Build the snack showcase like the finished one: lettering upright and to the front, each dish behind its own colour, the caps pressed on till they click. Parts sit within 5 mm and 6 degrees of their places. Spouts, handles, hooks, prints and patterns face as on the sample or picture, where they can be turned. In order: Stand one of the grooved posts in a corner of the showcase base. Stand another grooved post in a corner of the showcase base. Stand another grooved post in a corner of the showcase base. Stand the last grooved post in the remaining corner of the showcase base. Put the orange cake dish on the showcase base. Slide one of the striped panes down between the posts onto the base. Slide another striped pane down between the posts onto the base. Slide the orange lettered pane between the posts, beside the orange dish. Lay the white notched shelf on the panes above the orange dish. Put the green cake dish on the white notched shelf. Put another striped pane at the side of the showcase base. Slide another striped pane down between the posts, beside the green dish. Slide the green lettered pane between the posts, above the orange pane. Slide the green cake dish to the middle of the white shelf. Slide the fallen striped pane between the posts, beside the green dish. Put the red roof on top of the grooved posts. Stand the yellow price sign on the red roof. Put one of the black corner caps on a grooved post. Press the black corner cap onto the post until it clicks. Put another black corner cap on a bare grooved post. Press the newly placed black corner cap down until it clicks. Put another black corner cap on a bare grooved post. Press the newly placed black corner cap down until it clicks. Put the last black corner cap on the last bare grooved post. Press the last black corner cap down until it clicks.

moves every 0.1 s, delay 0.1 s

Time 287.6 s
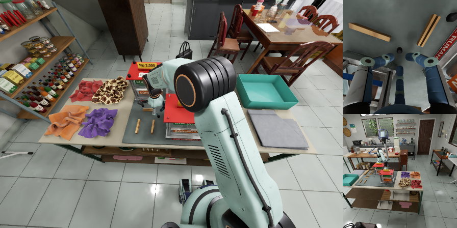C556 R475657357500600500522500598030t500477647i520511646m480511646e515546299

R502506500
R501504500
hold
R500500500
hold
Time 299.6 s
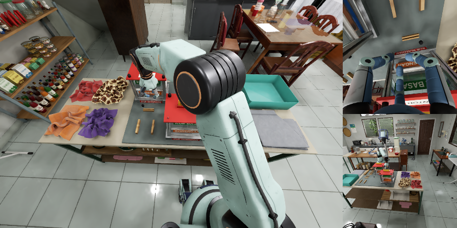C556 R467629368502599512424493565030t500477647i520511646m480511647e513542294

R480522510502481499500
R480523509502482499500
R479525509502482499500
R477527510502481499500
R478528511502481499500
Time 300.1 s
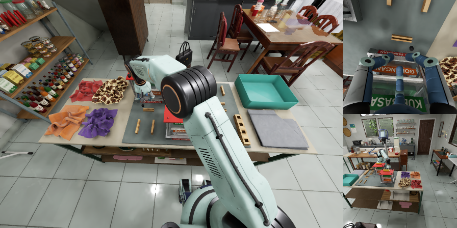C556 R454643374499599515405495530030t500477647i520511646m480511647e505556300

R481528510502482500500
R485525507503482500500
R488522505503482499500
R492516503502485499500
R496512502501488500500
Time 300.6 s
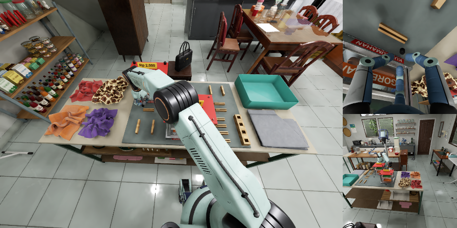C556 R446656378496598518400496497030t500477647i520511646m480511647e500568303

R499508501501492500500
R500505501501495500500
R499503500500497500500
R500502500500498500500
hold
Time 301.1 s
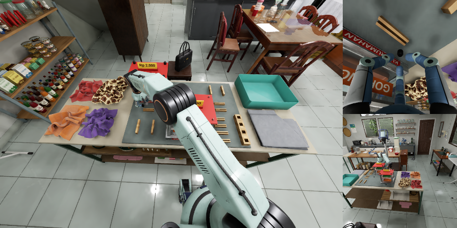C556 R445659378494598518401496487030t500477647i520511646m480511647e500569303

hold
hold
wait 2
R498507502500500499500
R496514504
R496519505
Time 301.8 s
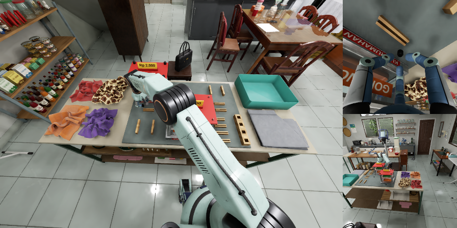C556 R445662379495598518401497487030t500477647i520511646m480511647e499573304

R497519505
R499517503
R500512502
R500507502
hold
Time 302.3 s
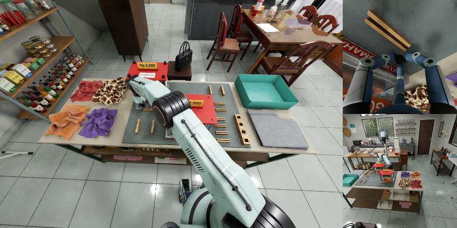C556 R444669381495598518401497487029t500477647i520511646m483512646e498579306

Rm496500500
hold
Rt500506500i496497500m503496500
R501500501t500512500i490494501m508494501
R501500502
Rt500504498i496498498m504498498
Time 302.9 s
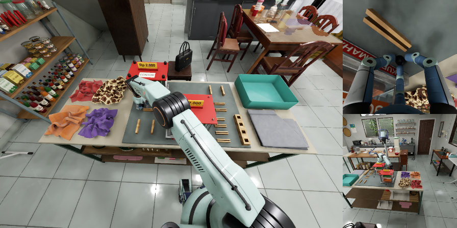C556 R444669381495598518401497487017t500484647i515509647m486508647e498580306

Rt500505497i492496495m507496495
Rt500505496i492495494m508495494
Ri492496496
hold
Rm507496497
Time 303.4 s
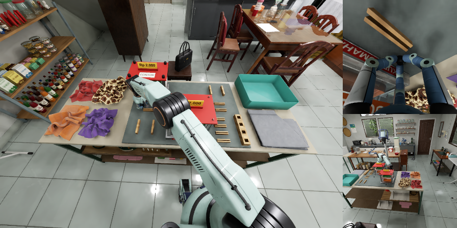C556 R444669381495598518401497487015t500485646i514508646m487507646e498580306

hold
hold
R500492498
R501483497
R501476497500501500500
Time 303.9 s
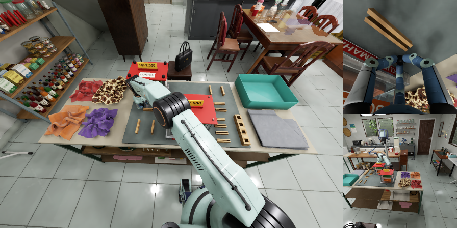C556 R444667381495598518401497487015t500485646i514508646m487507646e498577305

R502471498500503500500
R507463497500505500500
R513456496499506500500
R521453494499507500500
R528456492500507499500
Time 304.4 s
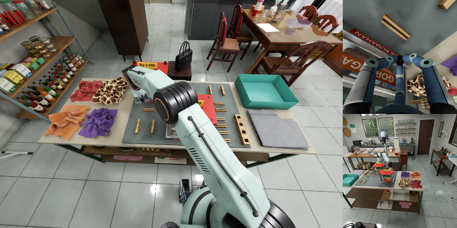C556 R450645379496598519400497496015t500485646i514508646m487507646e503560301

R535458491500507499500
R539462490499506500500
R542465489499506500500
R544468488500506499500
R545469488500506499500
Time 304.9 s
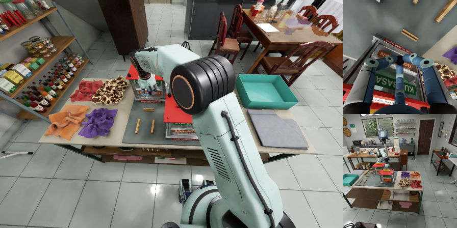C556 R469626373498598519400497507015t500485646i514508646m487507646e518537292

R545469488499506500500
R545470489499506500500
R545470488499507499500
R544470488499507499500
R545470489500506499500
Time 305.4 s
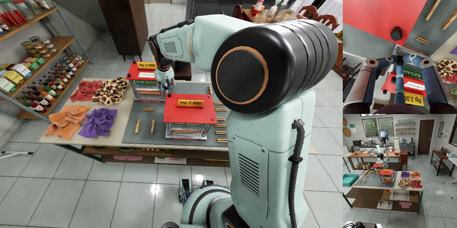C556 R494610366500598519402497519015t500485646i514508646m487507646e533522280

R545470489500506499500
R545469488499506500500
R545469488499506500500
R545470488500507499500
R545472488500507499500
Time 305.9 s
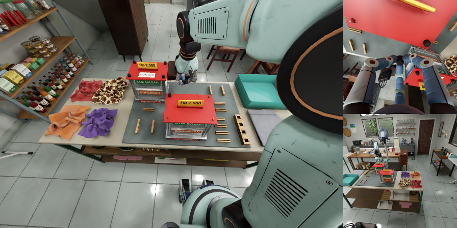C556 R519593360502598519405496530015t500485646i514508646m487507646e544513266

R546476488499507500500
R548487488499509500500
R545501488500510499500
R533518491500509499500
R522531494500509499500
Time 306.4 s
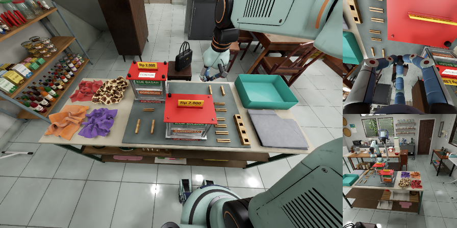C556 R545589353505598518412496547015t500485646i514508646m487507646e549509258

R512532498500507499500
R505526499500504499500
R501518499500502500500
R500511500500501500500
R500507500500501500500
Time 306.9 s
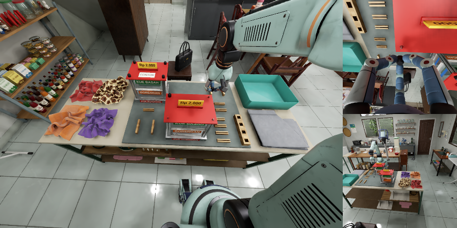C556 R548601352507598518415497553015t500485646i514508646m487507646e550510260

R500504500
R500502500
hold
hold
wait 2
R500505499
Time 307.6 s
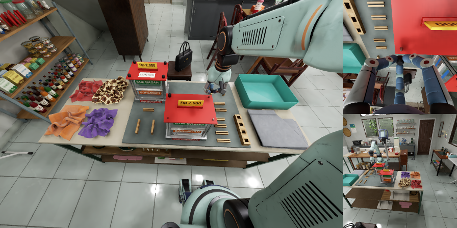C556 R548603352507598517416497554015t500485646i514508646m487507646e549510261

R499511499
R499514499
R499515499
R500512499
R500510499
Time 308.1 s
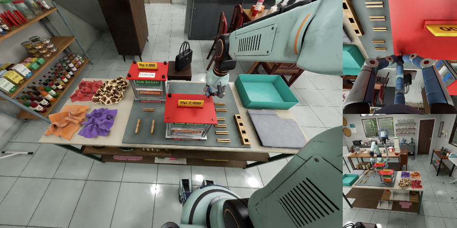C556 R548609351507598517416497554015t500485646i514508646m487507646e549511263

R500509500
R500508500
R500505500
R500502500
hold
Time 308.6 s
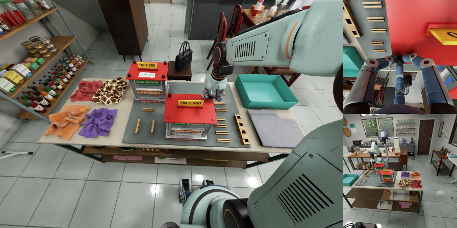C556 R548612351507598518416497554015t500485646i514508646m487507646e549511264

hold
Rt500502499i497498498m504498498
Rt500499500i500500501m501500500
Rt500498500i502501500m498501500
Rt500496500i504502500m496502500
Rt500492500i507504500m493504500
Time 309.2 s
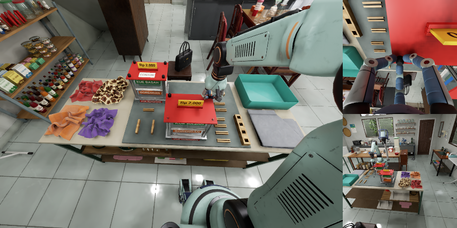C556 R548612351507598518416497554019t500483646i515508646m485508646e549512264

Ri509505500m493505500
Ri509505501m495503500
Ri508505501m498502500
Rt500499501i507504502
hold
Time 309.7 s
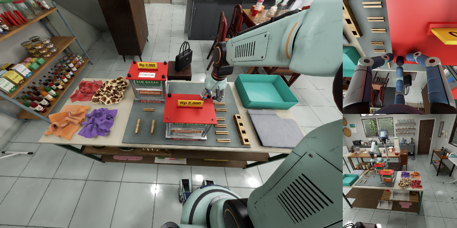C556 R548612351507598518416497554034t500476646i522513645m478512646e549512264

hold
R500496501495500502500t500505500i500500502m504498500
R500491501491500504500i499499502
R500489503489500504500t500506500i496498500m504498500
R501490503490500504500t500505500i495497500m504498500
R501493502493500503500t500505500i495497500m504498500
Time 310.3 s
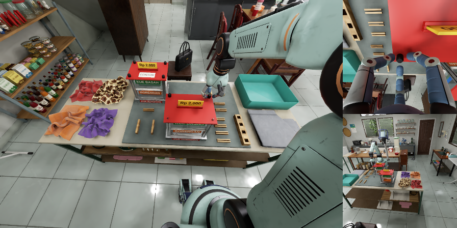C556 R548609351502600505416500554027t500481647i521512647m482511646e550514270

R500496501t500505500i495497500m504498500
R500499501499500500500t500505500i495497500m504497500
R500501500t500505500i495497500m504497500
Rt500505500i495497500m504497500
R500501500t500505500i495497500m504498500
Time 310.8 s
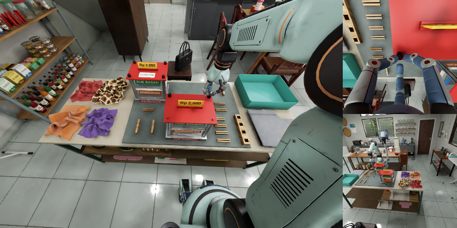C556 R548607352500600500416501554011t500489647i514508647m488507647e550515271

R500502500t500505500i495497500m504498500
R500504500t500505500i495497500m504498500
R500505500i494497499m504497500
R500507500t500501500i494497499m505497500
R500511500t500506496i491494494m508495495
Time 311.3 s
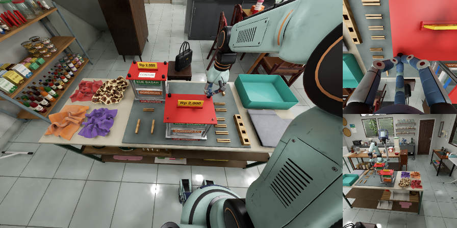C556 R548609352501600500416500554001t500494647i509505648m492505648e550515272

R500514501i491495495
R500517501t500507497
R500520501
R500522501
R499523501
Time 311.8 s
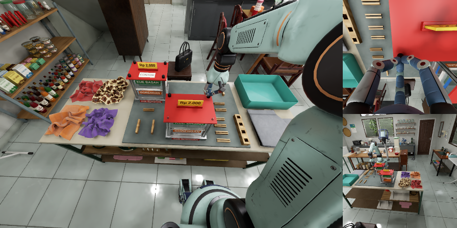C556 R548609353500600501416500554001t500496646i509507647m492506647e550515273

hold
hold
R499515501t500503498i493494496m506495496
R499507501t500494500i500498498m499499498
R499495502499500500500t500485501i508503500m491503500
R500483501t500482501i511505500m488506500
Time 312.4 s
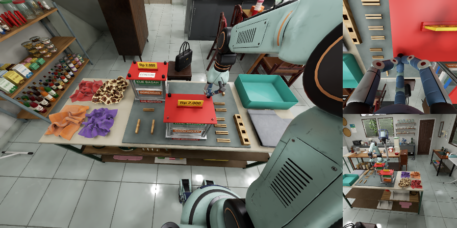C556 R548608352500600500416501554005t500490646i509506646m490506645e550515271

R500479501500504500500
R500484503500510500500
R500492511500514500500
R500498518500516500500
R501506523500517500500
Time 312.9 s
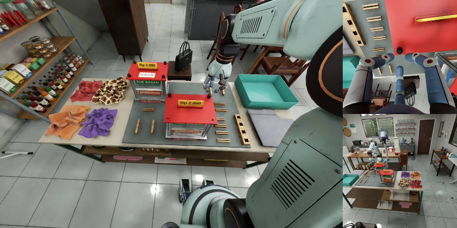C556 R548601355500600500425500567030t500477646i519511646m480511646e550516274

R501512526500516500500
R501515525500516500500
R500516521500516500500
R500518517501517500500
R500521515501518500500
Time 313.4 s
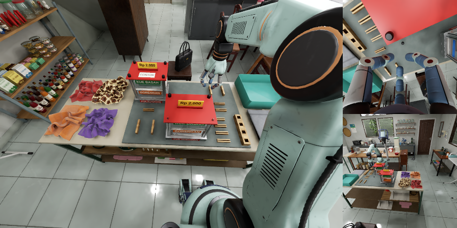C556 R548609368500600500453501588030t500477646i520511647m480512646e550524286

R501525514500518500500
R501529512500518500500
R500533510501519500500
R500535508501519500500
R500539505500518500500
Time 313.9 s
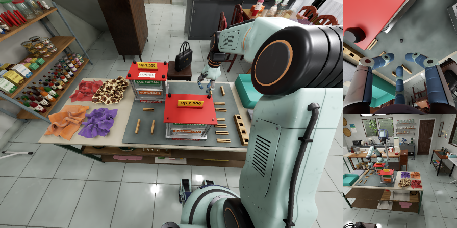C556 R548623374500600500483500599030t500477646i520511647m480512646e550531295

R500543504500518500500
R500543503500518500500
R500543501501518500500
R500540500501518500500
R500535499500516500500
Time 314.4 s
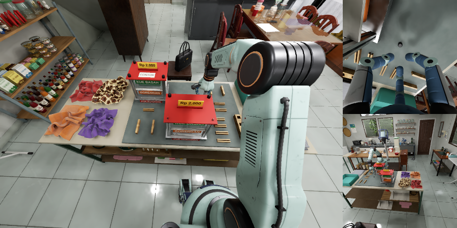C556 R548646376500600500517500598030t500477646i520511647m480512646e550540303

R500528499500513500500
R500520500501510500500
R500513500501507500500
R500509499500504500500
R500506500500502500500
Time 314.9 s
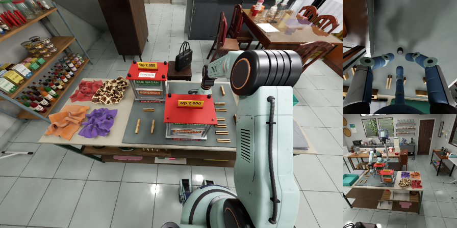C556 R548658376500600500537500593030t500477646i520511647m480512646e550545307

R500503500500502500500
R500501500
hold
hold
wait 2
R500508501
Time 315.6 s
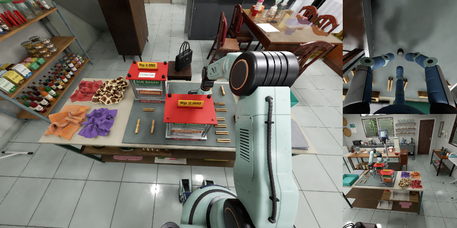C556 R548659376500600500539500592030t500477646i520511647m480512646e550546307

R500515502
R501519502
R501519501
R500516500
R500512499
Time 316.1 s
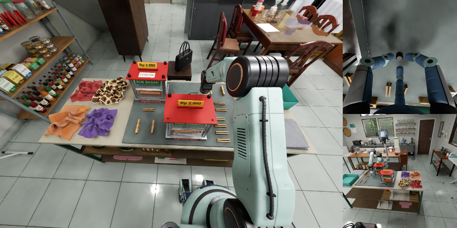C556 R549668377500600500539500592030t500477646i520511647m480512646e550551310

R500506500
R500502500
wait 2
Rt500505500i495497500m504498500
Rt500511500i490494500m510495500
Rt500511500m510495500
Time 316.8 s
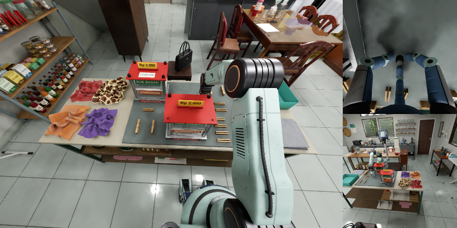C556 R548670377500600500539500592022t500481646i516509647m483510646e550552311

Rt500502499i497498498m503498499
Rt500504497i493496495m506496496
Rt500505497i492495495m507495495
Rm507496496
Ri493496497
